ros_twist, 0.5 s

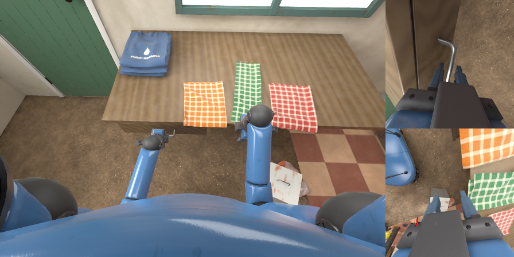R 444 -199 868, 21 0 -98, 98 0 21, 50. L 487 182 718, 57 0 -82, -82 -1 -57, 29. Base. Camera 95 3 1545, 47 2 -88, 4 -100 0

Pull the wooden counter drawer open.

right_twist: {linear: {x: 0.000, y: 0.000, z: 0.000}, angular: {x: 0.00, y: 0.00, z: 0.00}}
right_gripper: {position: 0.050}
left_twist: {linear: {x: 0.011, y: 0.000, z: -0.014}, angular: {x: 0.00, y: 0.00, z: 0.00}}
left_gripper: {position: 0.000}
cmd_vel: {linear: {x: 0.000, y: 0.000}, angular: {z: 0.000}}
